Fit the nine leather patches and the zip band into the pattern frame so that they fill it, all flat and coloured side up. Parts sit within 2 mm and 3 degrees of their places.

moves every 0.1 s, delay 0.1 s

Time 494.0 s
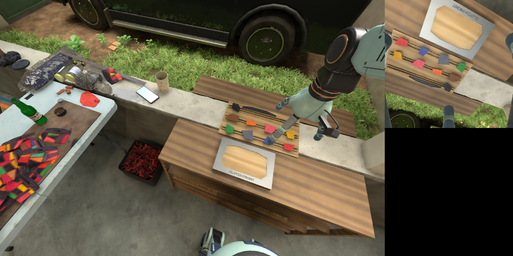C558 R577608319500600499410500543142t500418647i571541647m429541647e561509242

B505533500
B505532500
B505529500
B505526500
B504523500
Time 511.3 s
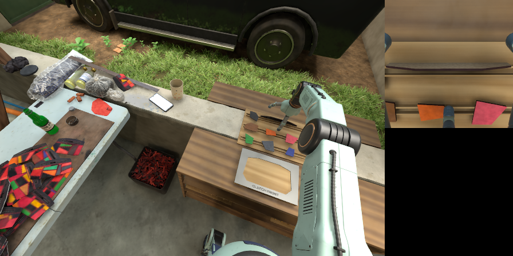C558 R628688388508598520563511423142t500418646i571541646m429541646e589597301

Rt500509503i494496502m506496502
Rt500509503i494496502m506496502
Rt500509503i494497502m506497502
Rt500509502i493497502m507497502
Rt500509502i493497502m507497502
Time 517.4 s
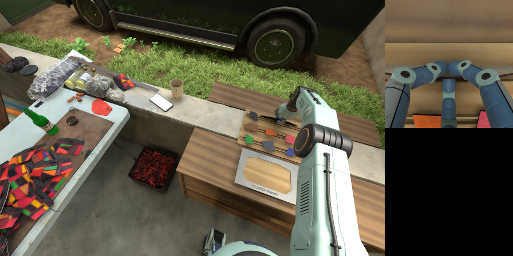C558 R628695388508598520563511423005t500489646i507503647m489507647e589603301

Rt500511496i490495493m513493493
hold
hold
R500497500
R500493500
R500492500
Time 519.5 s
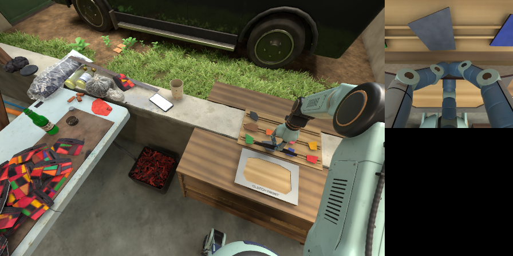C558 R604684337493598482563490423001t500493646i506503646m490506647e585559294

R480503458489500504500
R484506466491500503500
R488510475493500503500
R492512483495500502500
R496511491
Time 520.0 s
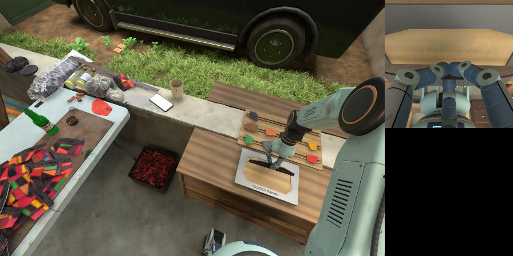C558 R594686316486593466564482425001t500493646i506503646m490506647e584556293

R499508497
R500504499
hold
hold
R500502502
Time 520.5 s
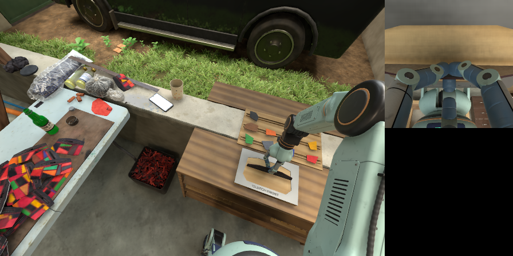C558 R593690314486592464564481426001t500493646i506503646m490506647e584558294

R501504503
R502504503
R501503502
R500503501
R500503500
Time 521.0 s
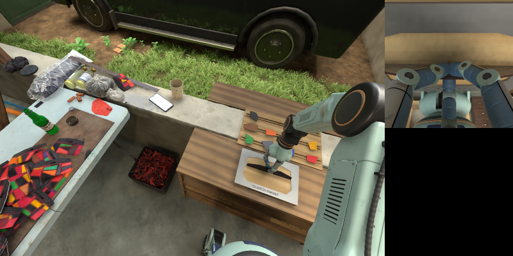C558 R593692315486592464564481426001t500493646i506503646m490506647e584560295

hold
R500501500
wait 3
Rt500504498i495497497m506496497
R501500501t500499500i499500500m501500500
Rt500498500i502501500m498501500
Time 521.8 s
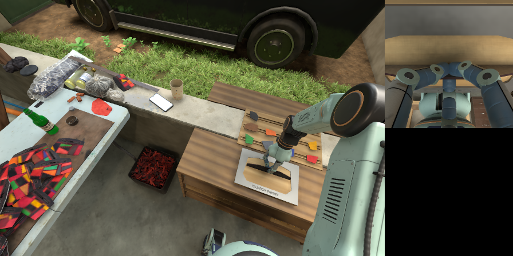C558 R594692315486592464564481426002t500493646i506504646m490506647e584561295

R501501501t500496500i504502500m496502500
R500501502t500490500i510506500m491505499
Rt500481500i522513499m480511499
R501500501501500500500t500481500i518511500m485508500
R501500501503500499500i512507500m491505500
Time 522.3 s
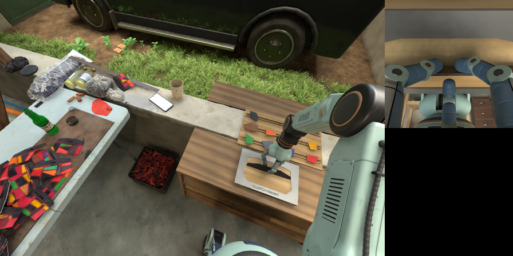C558 R594693315486592464564481426032t500478647i520511646m477513646e584561295

R500500501505500498500t500494500
R500500501508500497500
R500500501510500496500
R500500500511500496500
R500500500512500496500
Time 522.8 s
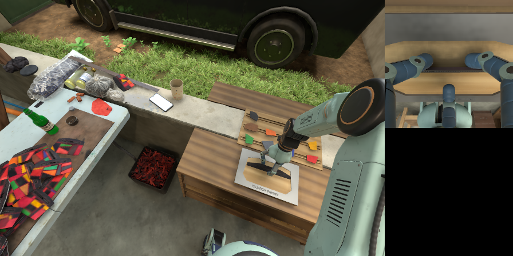C558 R594693316491597477563487423047t500469647i527516646m472516646e584557293

R500500500512500495500
R500499500511500495500
R500500500510500496500
R501500501507500498500
R501501501505500499500
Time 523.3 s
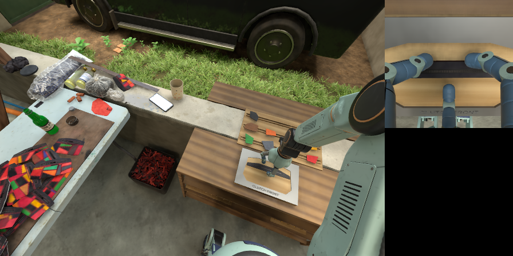C558 R594693317498600496562498422048t500469647i527516646m472516646e582550290

hold
hold
hold
R500500500505500498500
R500501501509500496500
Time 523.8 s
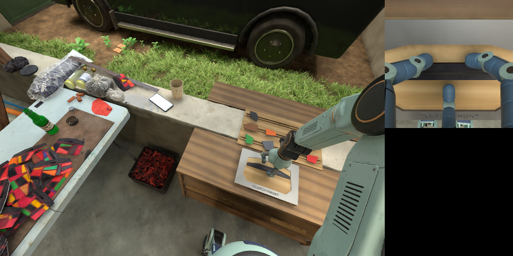C558 R595693317500600501562501422048t500469647i527516646m472516646e583549289

R501501504506500497500
R502501508
R504500511
R504500511m501499500
R504500510
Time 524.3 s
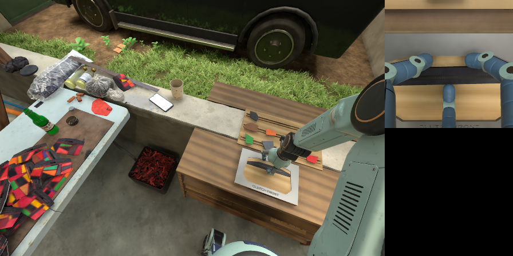C558 R596694321503600508563504422048t500469647i527516646m472516646e582549289

R503501508
R503501506
R502500504
R501500503
hold
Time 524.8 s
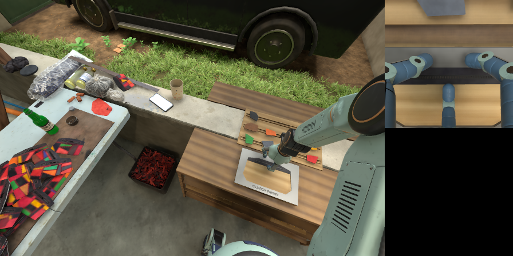C558 R598694325503600508563504422047t500469647i527516646m473515646e583550290

R499501499
R499501497
Rm500500501
hold
hold
R500496500t500488500i510506500m489506500
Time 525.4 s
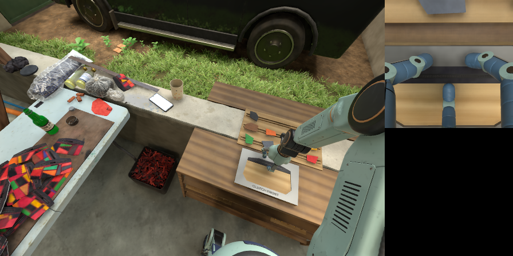C558 R597694324503600508563504422047t500469647i527516646m473516647e583550290

R500492502t500487500i511506500
R499488507
R498485515
R497485527500501500500
R497488537
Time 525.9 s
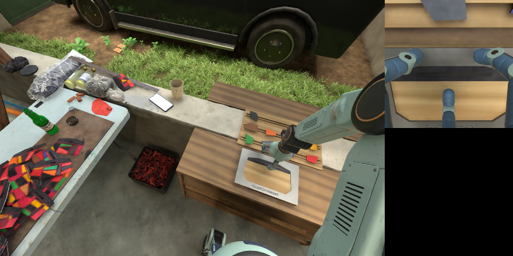C558 R597689328503600508562504422071t500456647i538521646m463521647e581547289

R496493548500501500500
R495497556499502501500
R494499561
R494499561500501500500
R494499560500501500500
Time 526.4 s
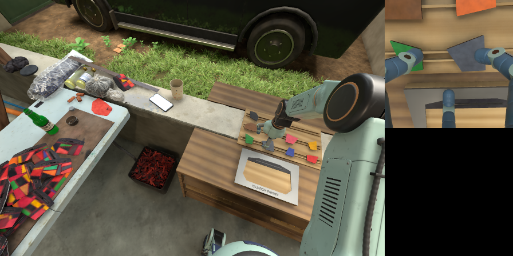C558 R595685355503600506560503420072t500456647i538522646m462522647e576557296

R495500558500502500500
R496504553
R496508545
R497512534
R499514523501501500500
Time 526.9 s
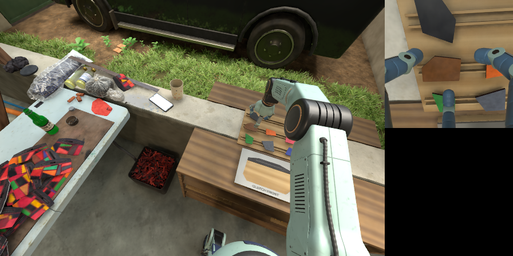C558 R592687384503600505559502419072t500456647i538522646m462522647e573584306

R500513512
R500510504
hold
R500501501
hold
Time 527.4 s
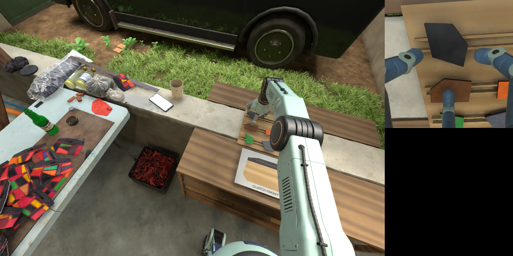C558 R592692390503600505558503418072t500456647i538522646m462522647e572600307

hold
Rt500505500i496498500m509495500
Rm506497502
Rm513493498
Rm513493497
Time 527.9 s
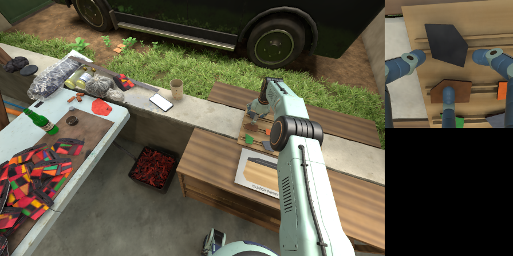C558 R592692391503600505558503418063t500460647i535520646m468519648e572600307

Rm513492496
Rm511493497
Rm510494498
Rm510495498
Rm510495497
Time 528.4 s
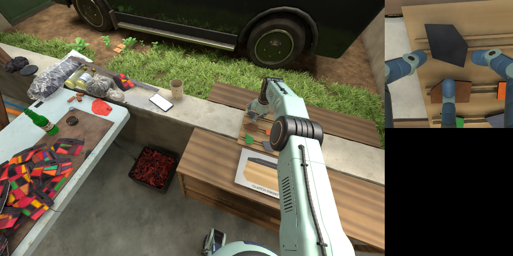C558 R592692391503600505558503418049t500461647i535520646m485508643e572600307

Rm510494496
Rm510494496
Rm509494496
R500501500m503498499
R501507500m503498498
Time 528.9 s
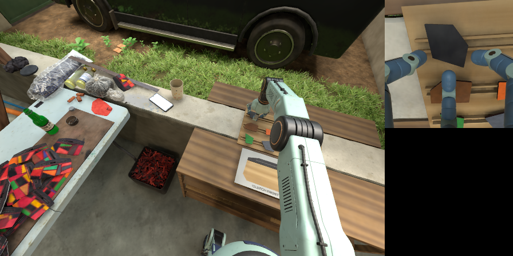C558 R592692391503600505558503418038t500461647i535520646m499500638e572600307

R501512501500499500500m503498498
R501509501
Rm503499498
Rm503499498
Rm503499499
hold
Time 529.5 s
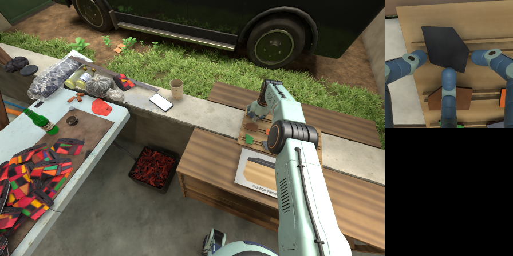C558 R592696391503600505559503419039t500461647i535520646m503499636e572605307

Rm501499500
Rt500504501i497499501
Ri498499501
Ri498499501
Rt500505500i497498500
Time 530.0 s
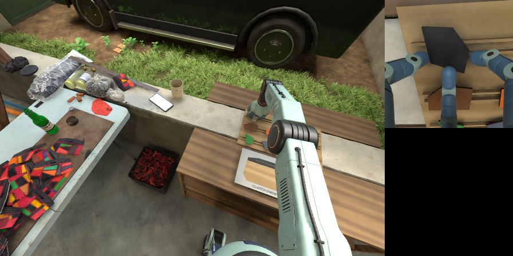C558 R592696391503600506559503419037t500464647i533519647m505497636e572605307

Rt500506500i497498500
Ri497498500
Rt500506499i497498500
Rt500507499i496498500
Rt500508498
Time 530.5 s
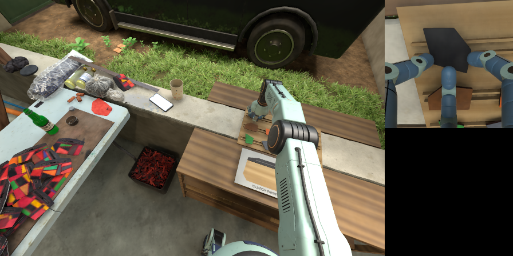C558 R592696391503600506559503419031t500470648i530517647m505497636e572605307

Rt500507498
hold
hold
R500497499
R500493499500499500500
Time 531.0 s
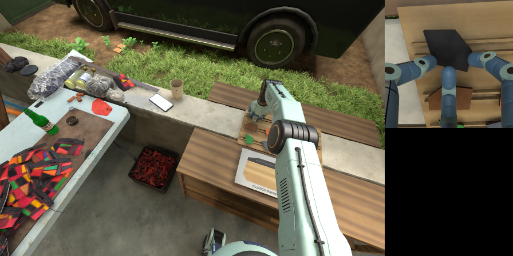C558 R592696391503600506559503419028t500474647i530519648m505497636e572605307

R499488496500495500500
R498485491500490500500
R496484485499482499500
R494487479499475498500
R493491473498468498500
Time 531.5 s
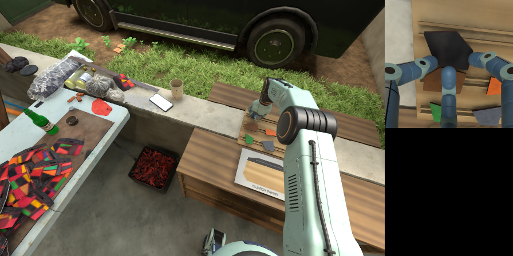C558 R591690387503600506571502429028t500475646i530520648m505497636e572589307

R492495468498462498500
R491497465498459499500
R491498465497459499500
R491498465497459498500
R491498465498458498500
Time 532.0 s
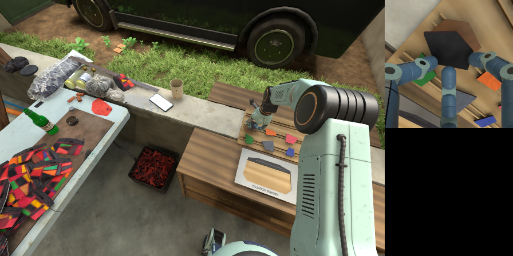C558 R586687367502600504600498501028t500475646i530520648m505497636e571567302

R491498465498458499500
R491498465498458499500
R491498465498458499500
R491498465498458499500
R491498465498458499500
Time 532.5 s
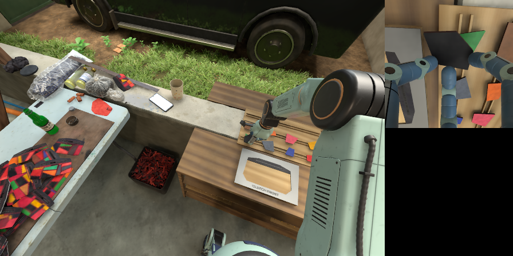C558 R581685348501600503569497573028t500475646i530520648m505497636e570554296

R491498465498458499500
R491498465498458499500
R491498465498458499500
R491498465498458499500
R491499466498459499500
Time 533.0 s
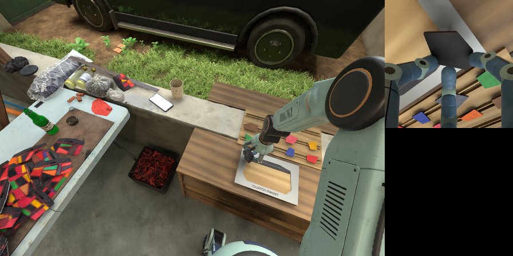C558 R575684328501600502495498600028t500475646i530520648m505497636e568544290

R492503470498464500500
R494508475499470500500
R496513482499478500500
R497514488499485500500
R498512493499492500500
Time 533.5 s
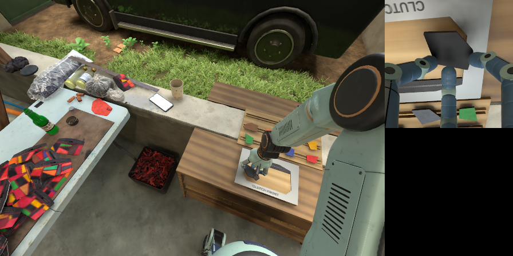C558 R572687316500600500444500583028t500475646i530520648m505497635e568542289

R499509497
R500505500
hold
hold
hold
R501501498506500499500
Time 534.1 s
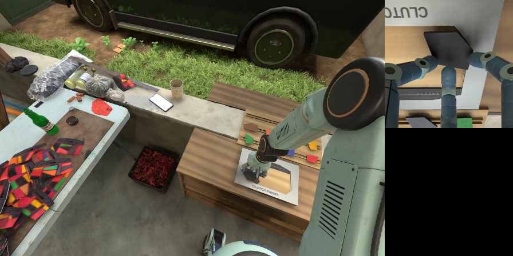C558 R572691314500600500438501579028t500475646i530520648m505497636e568545291

R500501498508500499500
R498499498505500500500
hold
R500500500
hold
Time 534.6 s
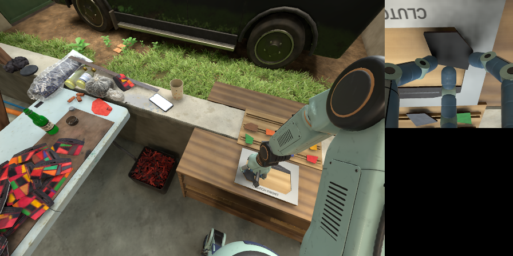C558 R571691313501600507438495578028t500475646i530520648m505497635e568544290

hold
hold
R500502500
R501503499
R501503499
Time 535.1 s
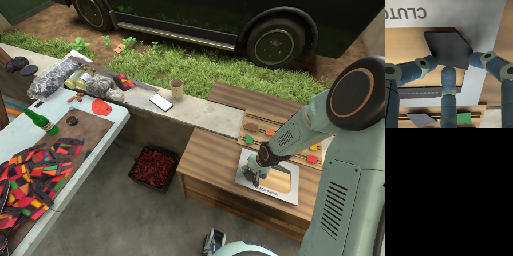C558 R572692313501600507438495578028t500475646i530520648m505497635e568544290

R501502500
R501502500
R500502500
R500502500
hold
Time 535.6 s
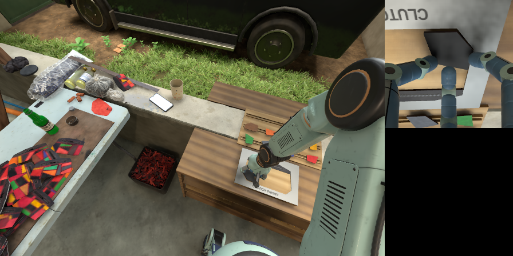C558 R572693313501600507438495578028t500475646i530520648m505497635e569545291

R499501499t500498500
R499501500t500496501
Rt500495501
Rt500497500
Rt500500499
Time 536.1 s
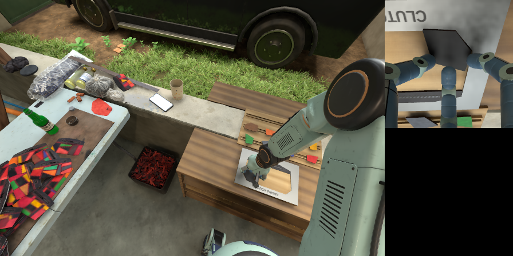C558 R572693313501600507438495578029t500471647i527518647m505497635e569545291

Rt500502500
R500500500500500500500t500504500
Rt500499500i503502500
Rt500498499
Ri503501500
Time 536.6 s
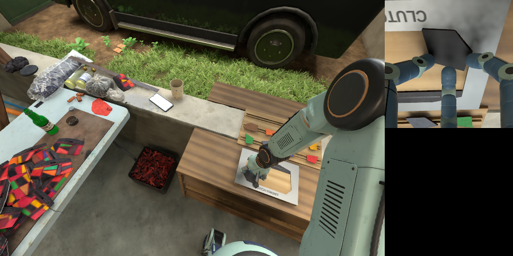C558 R572693313501600507438495578029t500471647i527517648m505497635e569545291

Rt500497499i504501500
Rt500495500i504501500
Ri505502501
hold
Ri503501501
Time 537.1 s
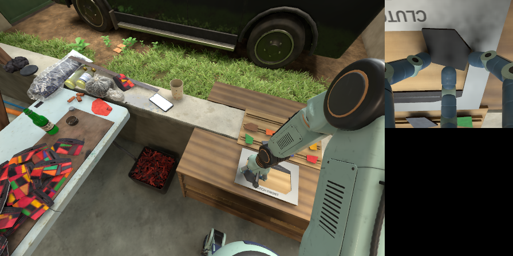C558 R572693313501600507438495578035t500465646i531518647m505497635e569545291

Ri502501501
Ri501501501
hold
Ri501501501
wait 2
R502501503498500499500i502500501
R501501504495500500500i503500501
R500502505493500501500i503499501
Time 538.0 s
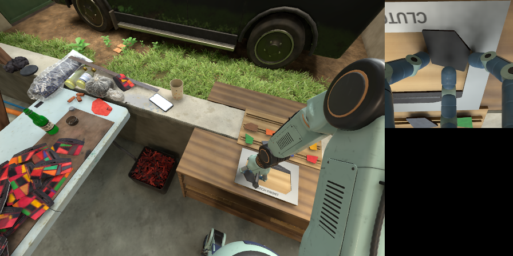C558 R572693313501600506438496579035t500465646i530519647m505497635e569545291

R500502506
R500502505i503501501
R500501504i502505501
R500501503i502505501
hold
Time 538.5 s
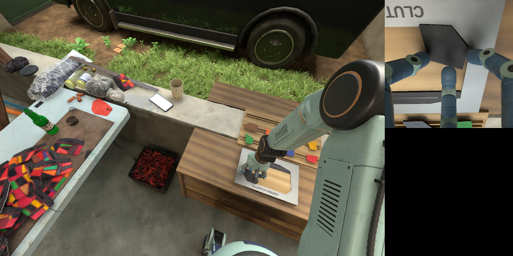C558 R571693314499600500438500579035t500465646i532515647m505497635e568547292

Ri502505501
R501502498
R501502495i501505501
R501501496i501505501
Ri501504501
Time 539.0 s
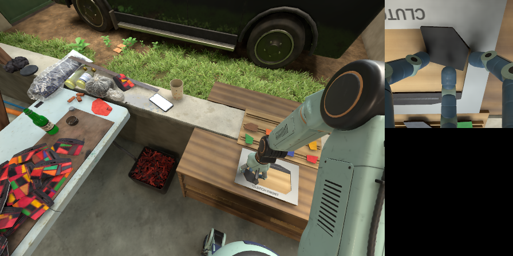C558 R571693313499600500438499579035t500465646i530519647m505497635e568546292

Ri502502501
Ri502500501
Ri503499501
R500502501i503497501
hold
R500502502
R500502503i503498501
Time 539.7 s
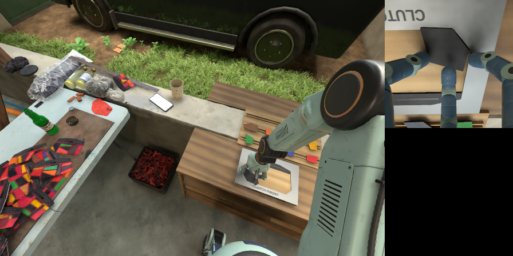C558 R571693313499600500439499579035t500465646i530519647m505497635e568546292

R500502503i503499501
R501502503i503501501
R501502502i502504501
Ri501505501
R501502498
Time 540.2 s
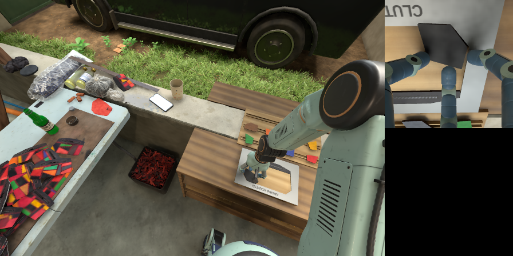C558 R571693315499600500438499579035t500465646i532516647m505497635e568547292

R502502495
Ri501505501
R501502499
Ri502501501
Ri503499501
Ri503497501
hold
R500503501
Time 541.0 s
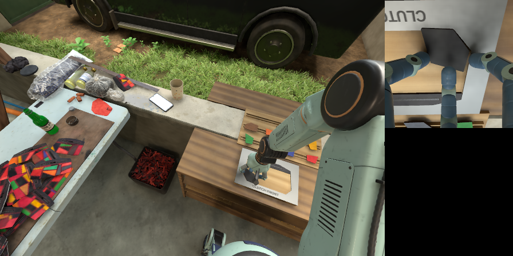C558 R571693313499600500438499579035t500465646i530520647m505497635e569546292

R500503502i502497501
R500502503i502497501
R501502503
R501502503
Ri500502501
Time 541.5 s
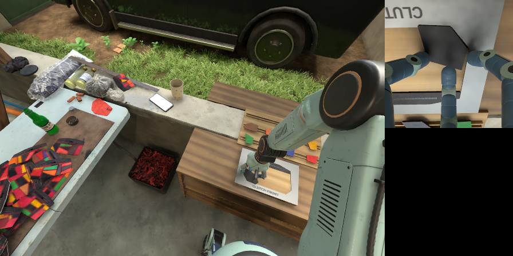C558 R571693314499600500438499579035t500465646i531516647m505497635e568547292

Ri499504501
R501502498i500504501
R502502495i500504501
Ri500505501
hold
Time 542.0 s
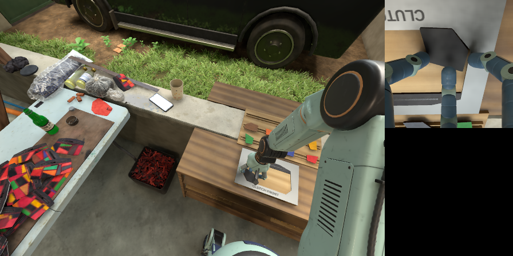C558 R571693313499600500438499579035t500465646i529519647m505497635e568546292

Ri502501501
Ri504499501
Ri504498501
R501500500
R501497500i504498501
R501495499500497500500i504498501
R501494499499493500500t500501500i501500500
